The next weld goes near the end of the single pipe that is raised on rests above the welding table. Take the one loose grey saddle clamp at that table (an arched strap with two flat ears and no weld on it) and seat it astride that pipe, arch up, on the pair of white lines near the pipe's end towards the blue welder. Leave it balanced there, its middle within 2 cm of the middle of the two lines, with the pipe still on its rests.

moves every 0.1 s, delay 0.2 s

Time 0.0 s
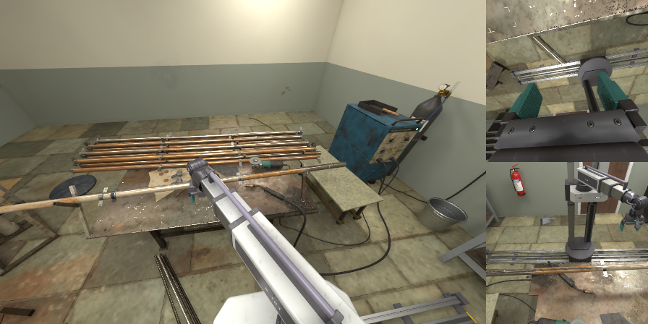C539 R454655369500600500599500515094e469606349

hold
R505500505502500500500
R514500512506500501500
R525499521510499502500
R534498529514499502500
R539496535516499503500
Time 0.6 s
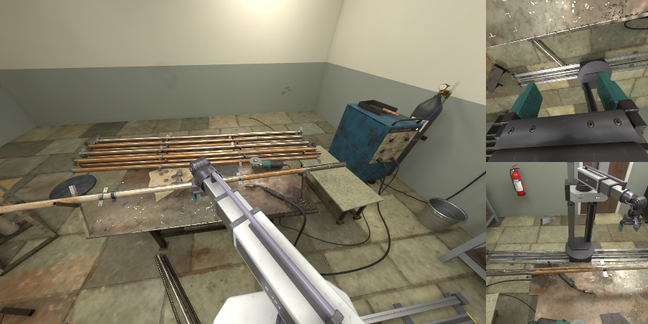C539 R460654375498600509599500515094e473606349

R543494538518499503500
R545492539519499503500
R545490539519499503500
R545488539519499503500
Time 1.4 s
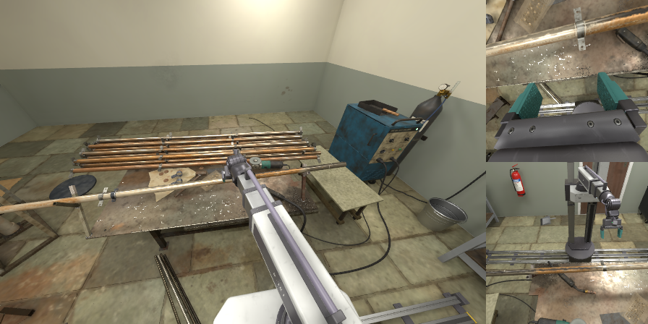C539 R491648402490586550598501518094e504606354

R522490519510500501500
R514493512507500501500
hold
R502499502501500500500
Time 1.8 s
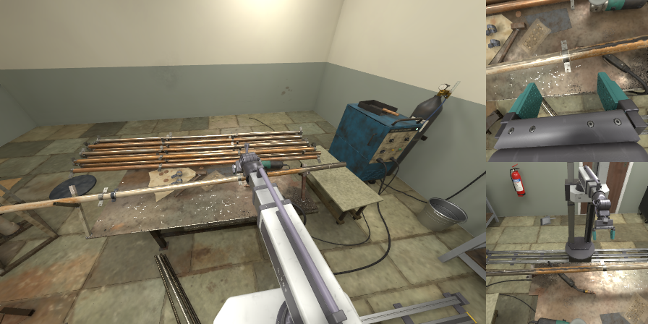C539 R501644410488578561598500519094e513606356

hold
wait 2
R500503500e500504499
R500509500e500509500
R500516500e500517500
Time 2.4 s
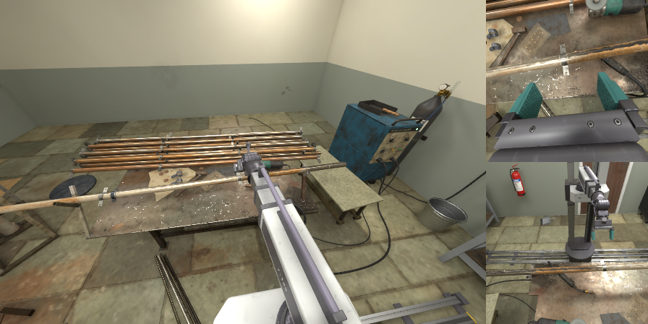C539 R501644411488578562598500519094e513605356

R500523500e499521500
R500528500e499524502
R500531500e499525503
R500531500e499525502
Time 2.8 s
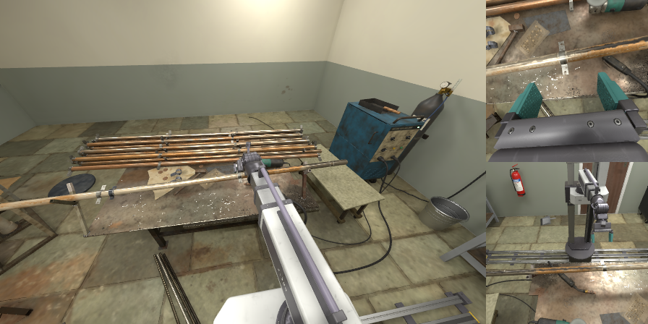C539 R501644411488578562598500519094e513606356

R500531500e499525501
R500529500e500524500
R500528500e500525500
R500529500e500525500
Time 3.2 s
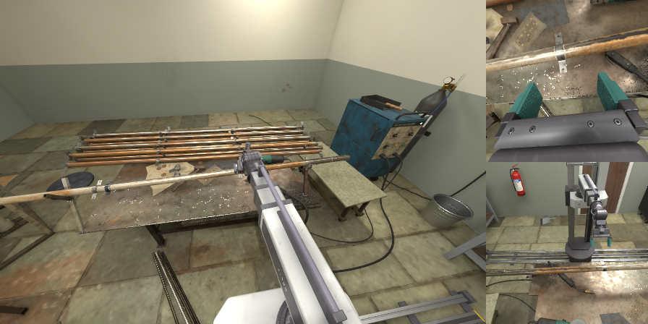C539 R501644411488579560598500519094e513606357

R500529500e500525500
R500529500e499524500
R500529500e500525500
R500529499e500525500
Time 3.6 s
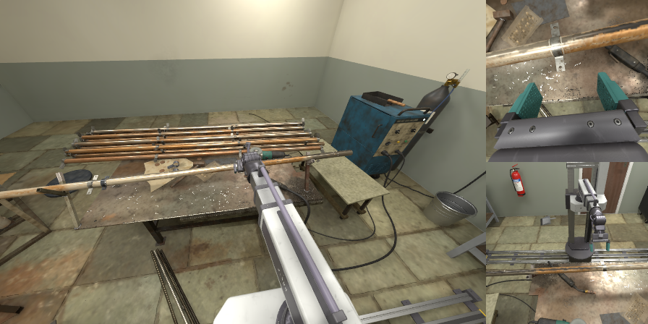C539 R501644411488579561598500519094e513606357

R500530500e500525500
R500529500e500524500
R500526500e500524499
R500521500e500523497
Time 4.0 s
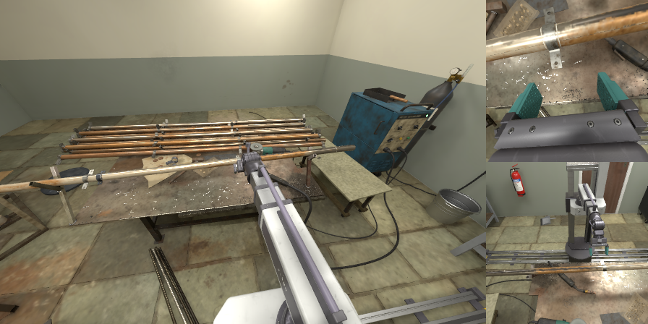C539 R501644411488579561598500519094e513606357

R500513500e500515498
R500505500
hold
hold
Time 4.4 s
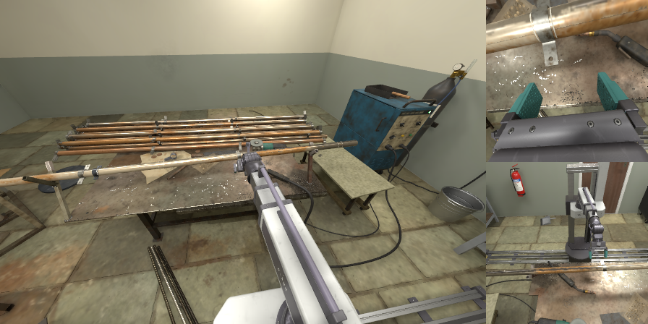C539 R501644411488578562598500519094e513606356

hold
R495500506500500500468
R490500513500500500460
R487501519500500500460
R487501521500500500460
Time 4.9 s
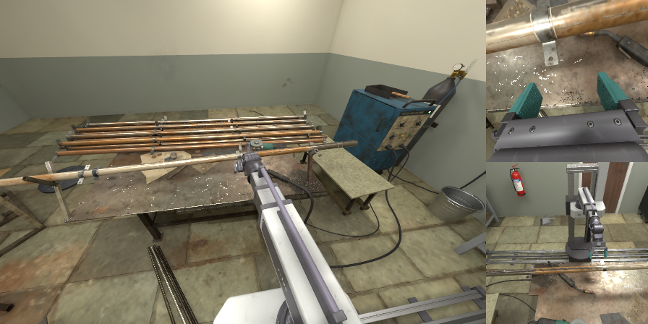C539 R500644412488578562598500519094e511606358

R490500520
R493500518500500500460
R496499513500500500460
R497499509
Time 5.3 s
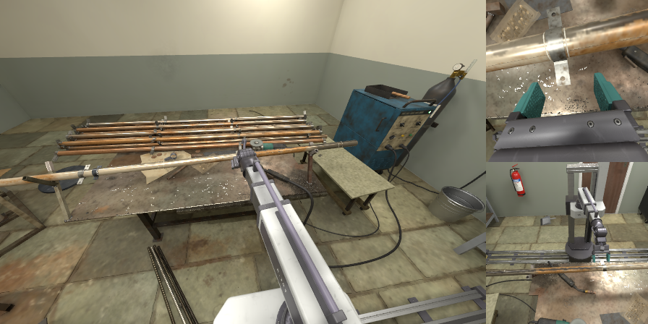C539 R495644420488578562598500518070e508606366

hold
hold
R500500500500500500460
R500500500500500500461
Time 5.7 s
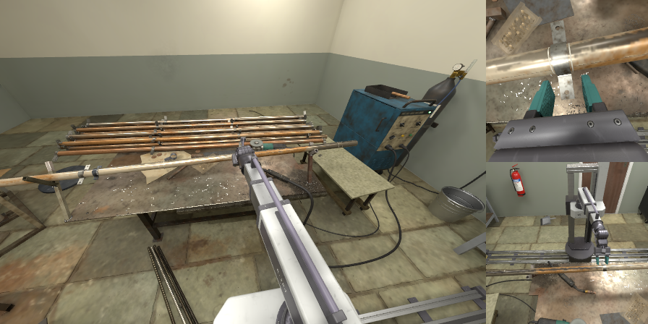C539 R495644423488578562598500518039e507606369

hold
hold
hold
hold
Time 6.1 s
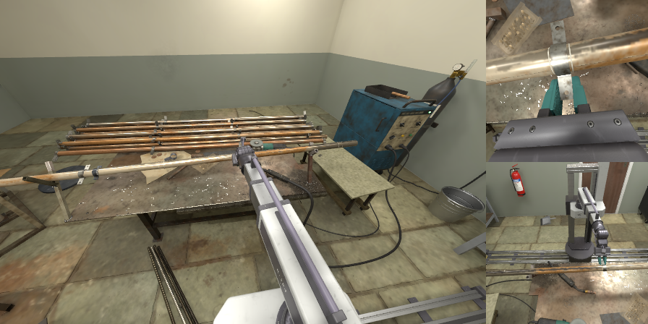C539 R495644423488578562598500518020e507606369

R500500500501500500500
R500497501504500501500
R500492501507500501500
R500487501510500502500
R499485501512500502500
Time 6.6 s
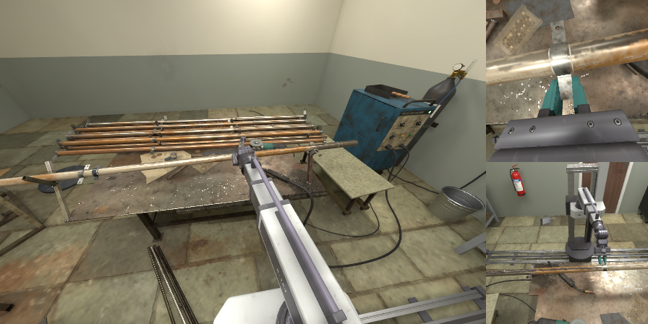C539 R495642423488574566598500519020e507606367

R499484502513500502500
R500486502511500502500
R500490501507500502500
hold
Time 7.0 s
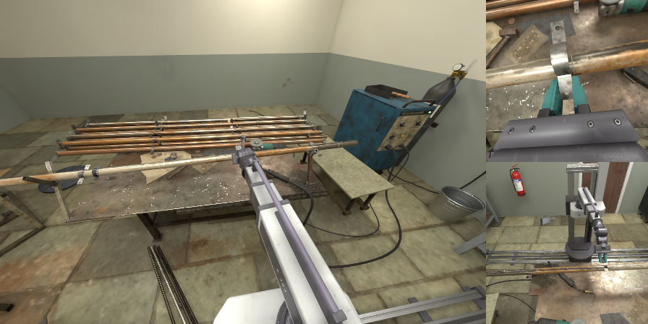C539 R494637424486564576598500518020e508606363

R500498500501500500500
hold
hold
R511501503
R524500505
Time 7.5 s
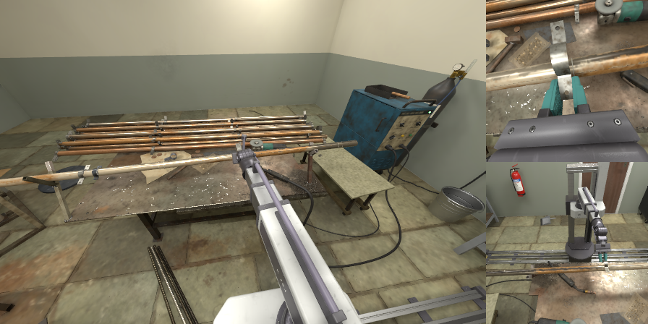C539 R495636424485562577598500518020e508606362

R540500508
R549499509
R556499510
R558499511
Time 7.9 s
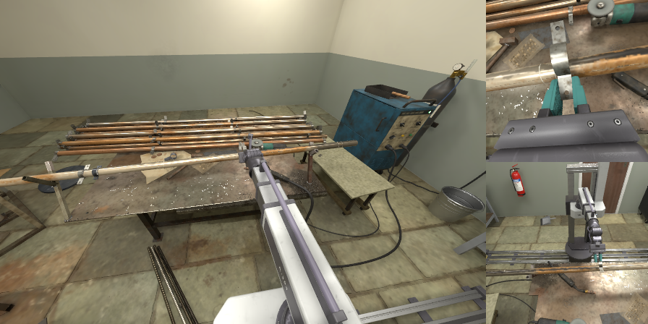C539 R510636427485561578598500519020e519606364

R560499511
R561500512
R560500511
R560500511
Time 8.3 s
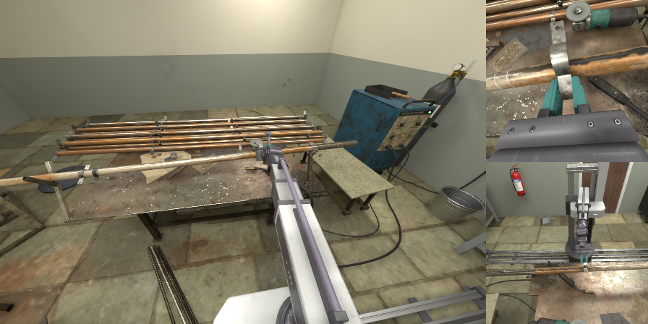C539 R531636431485561577598500519020e538606368

R559500511501500499500
R560500511
R560500508
R561500503
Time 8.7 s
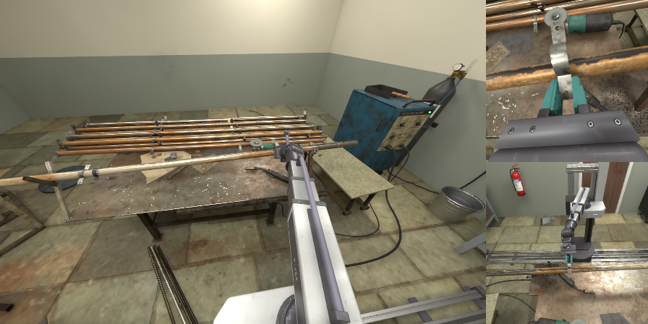C539 R557636436485561578598499519020e557606373

R560500497
R560500493
R560500493
R560500496
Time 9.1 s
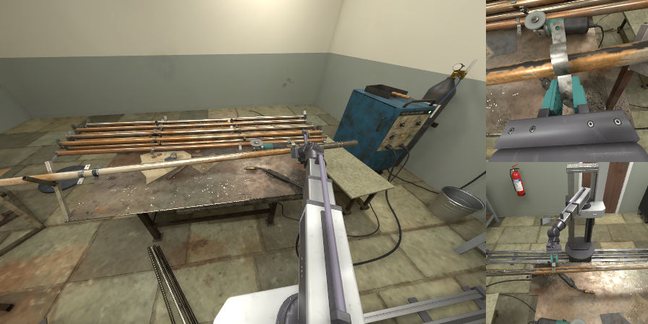C539 R578636435485561578598499519020e577606373

R560500502
R560500507
R559500510
R560500512
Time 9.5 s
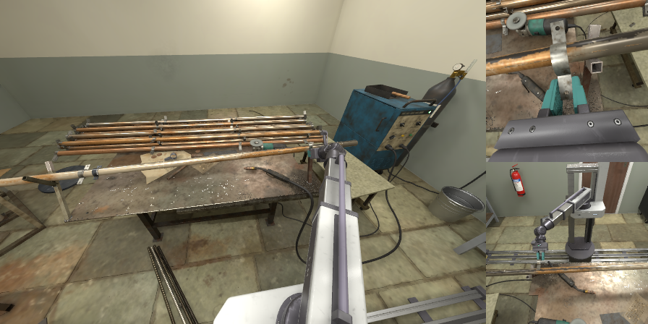C539 R601636435485561578598499519020e597606375

R559500516
R557500521
R555500526
R553500528
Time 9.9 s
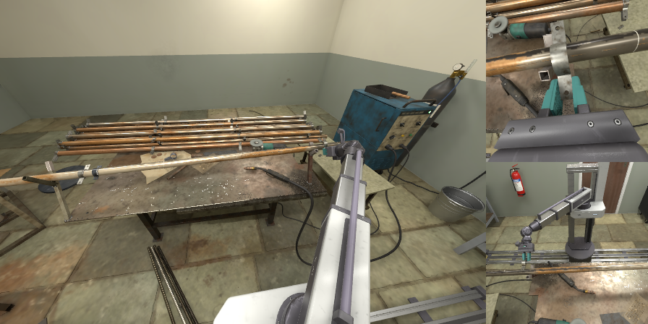C539 R626636442485561578598499519020e618606382

R550500527
R545500523
R536499516
R527499509
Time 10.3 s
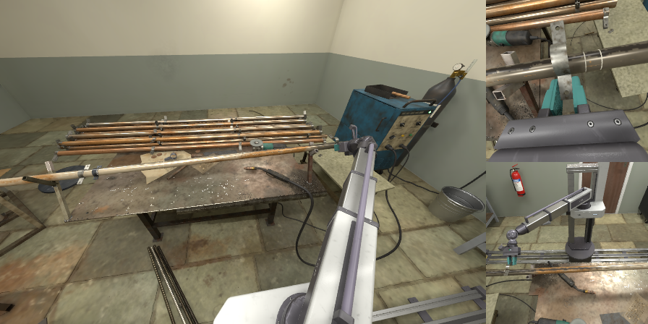C539 R643636451485561578598499519020e636606393

R515500504
hold
hold
hold
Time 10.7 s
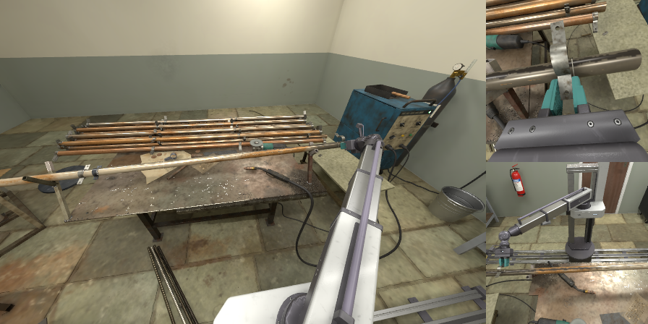C539 R651636454485561578598499519020e643606396

hold
R500501500499500500500
R500504499497500500500
R501506499495500500500
R501507499494500499500
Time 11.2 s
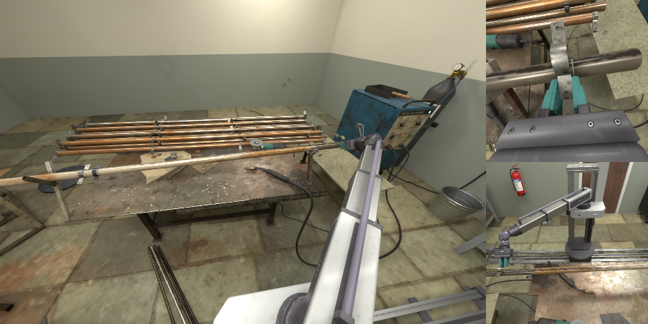C539 R651636454485562577598500519020e643606396

R501507499494500499500
R500507498494500499500
R500507498494500499500
R500507499494500499500
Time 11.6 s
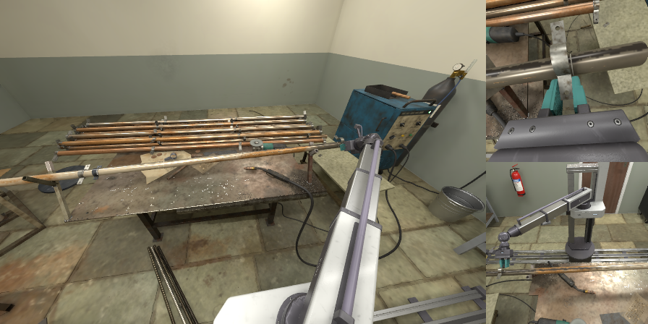C539 R651639453486568572598500519020e643606398

R500507499494500499500
R500507499494501499500
R500507499493501499500
R500506499494500499500
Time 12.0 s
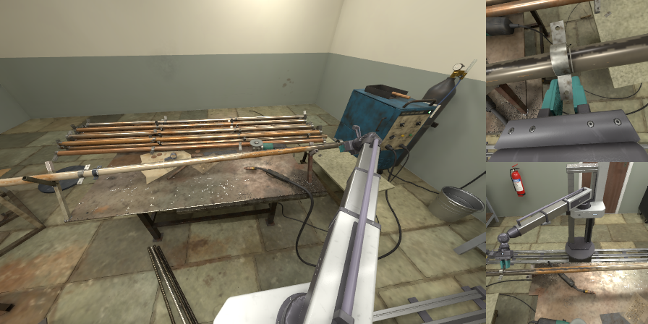C539 R651642453487574566598500519020e642606400

R500505499495500499500
hold
R500500500500500500500
hold
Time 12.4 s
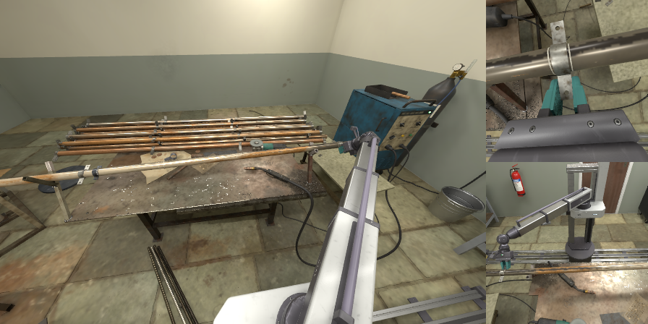C539 R651644453489578562598500518020e642606402

R500499500
hold
hold
R500500500
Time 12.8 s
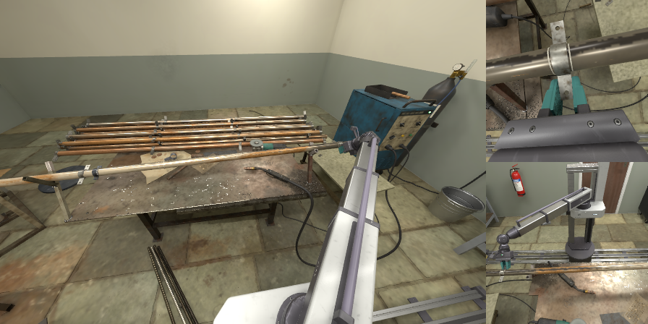C539 R651644453488578562598500518020e642606402

R500500500501500500520
hold
hold
hold
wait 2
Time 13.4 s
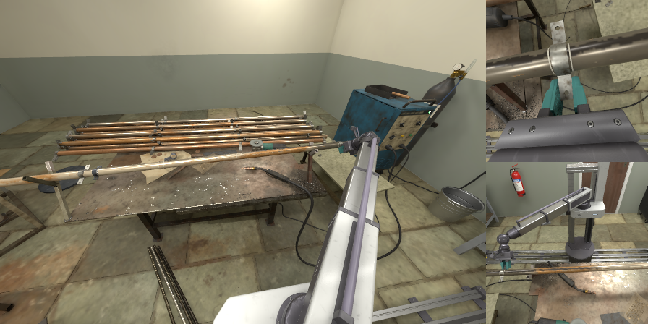C539 R651643453488577562598500518029e642606402

R500500500500500500524
R501500495
R503500487500500500540
R505499475500500500535
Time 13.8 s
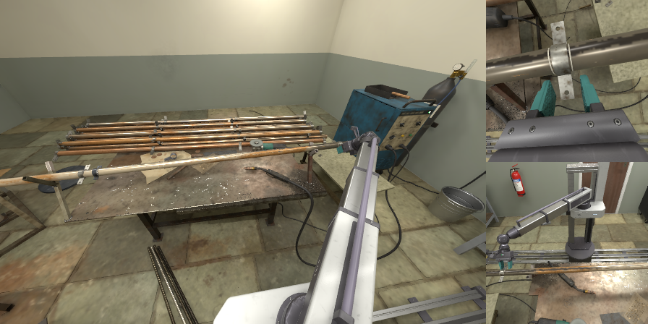C539 R651643452488577562598500518057e642606401

R507499465501500501528
R508499457
R509498454502500500500
R508498458
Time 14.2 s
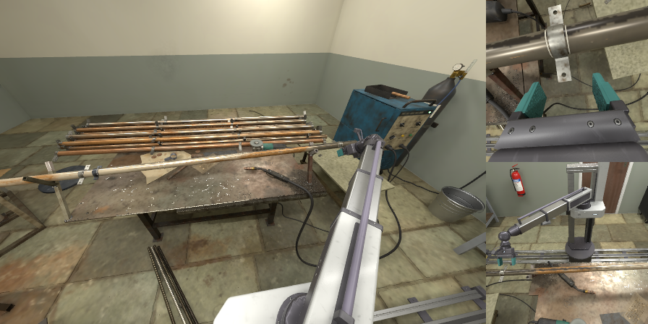C539 R653643442488577563598501518089e644606390

R506498467501499500500
R503499480501499500500
R502499491
hold
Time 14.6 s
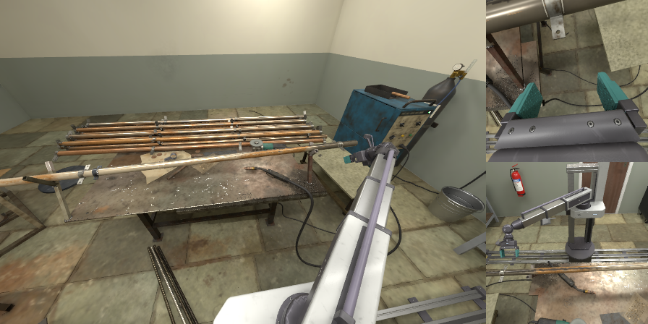C539 R656642426487575565598500519094e645606376

R500500500
hold
hold
hold
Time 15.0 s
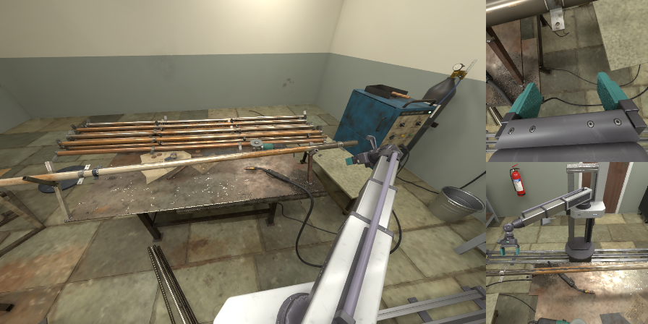C539 R656642426487575565598500519094e645606375

hold
hold
hold
hold
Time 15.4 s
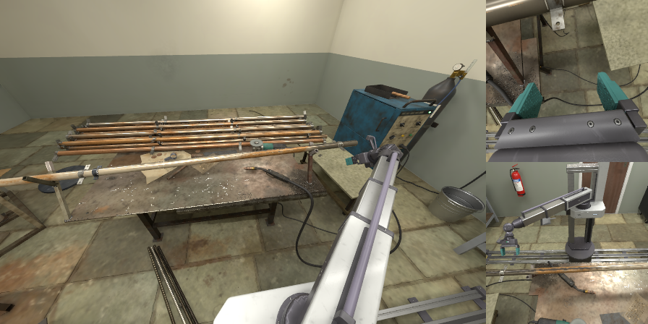C539 R656642426487575565598500519094e645606376

hold
hold
hold
hold
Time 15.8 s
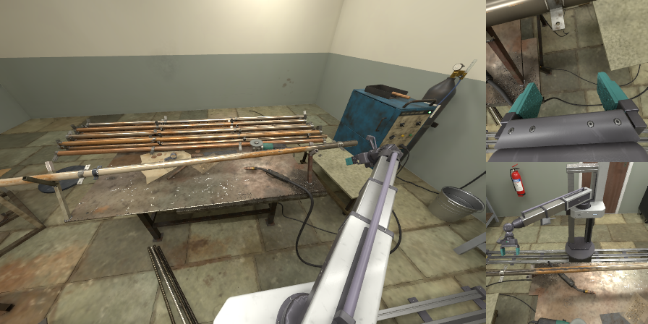C539 R656642426487575565598500519094e645606376

done
